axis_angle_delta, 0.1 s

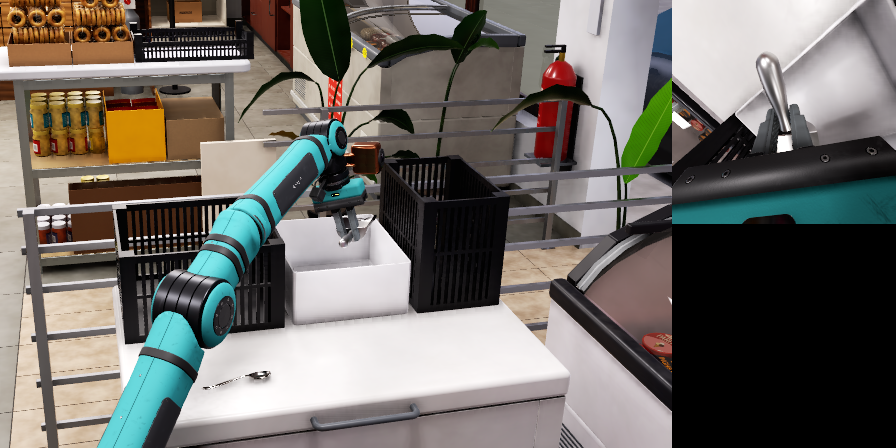R 1058 44 968, 9 -28 -96, -27 92 -29, 16. Camera -586 -835 1756, 81 45 -38, 50 -87 3

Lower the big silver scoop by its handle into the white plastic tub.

position: 3.5 1.3 -2.1; rotation: 0.02 0.00 1.00 24.5; gripper: 0.0
